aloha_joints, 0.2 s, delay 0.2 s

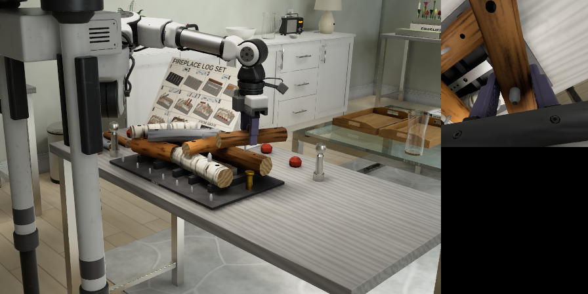R joints -53 106 89 122 76 83 -48, 641 -66 158, 0 0 -100, -34 -94 0, 38. Torso joints 597. Base. Camera -352 -1015 565, 65 70 -30, 73 -68 2
[-0.923, 1.848, 1.545, 2.127, 1.320, 1.446, -0.840, 0.35, 0.597, 0.000, 0.000, 0.000]

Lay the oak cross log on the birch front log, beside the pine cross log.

[-1.111, 1.858, 1.576, 2.156, 1.335, 1.416, -1.004, 0.00, 0.597, 0.000, 0.000, 0.000]
